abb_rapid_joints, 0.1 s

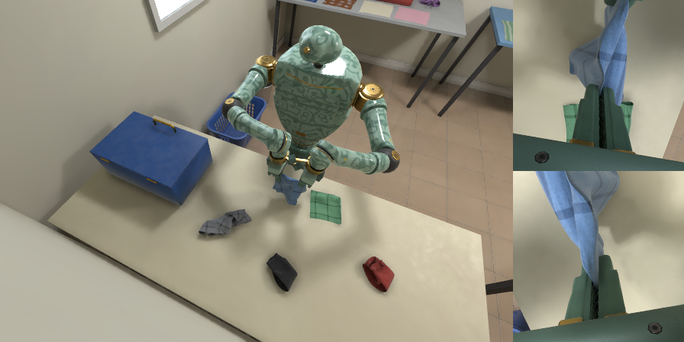R joints 102 8 -77 79 -134 117 121, 559 20 138, 4 12 -99, 100 -2 4, 3. L joints 95 29 -63 92 133 -129 17, 559 115 163, 2 -18 -98, -100 1 -2, 3. Torso joints 201. Base. Camera 1077 148 960, -51 -23 -83, -42 91 1
T_ROB_R: MoveAbsJ [101.6,8.3,-76.5,78.8,-134.5,116.6,121.2], vmax, fine, tool0;
T_ROB_R: g_MoveTo 3.3;
T_ROB_L: MoveAbsJ [94.8,28.9,-62.6,92.5,132.6,-129.4,17.4], vmax, fine, tool0;
T_ROB_L: g_MoveTo 2.6;
Set_torso [201.4];
Set_base [0.0,0.0,0.0];

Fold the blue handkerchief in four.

T_ROB_R: MoveAbsJ [102.8,7.4,-77.0,74.3,-134.5,115.0,117.6], vmax, fine, tool0;
T_ROB_R: g_MoveTo 3.6;
T_ROB_L: MoveAbsJ [94.9,27.1,-61.3,89.1,129.2,-129.3,14.9], vmax, fine, tool0;
T_ROB_L: g_MoveTo 3.2;
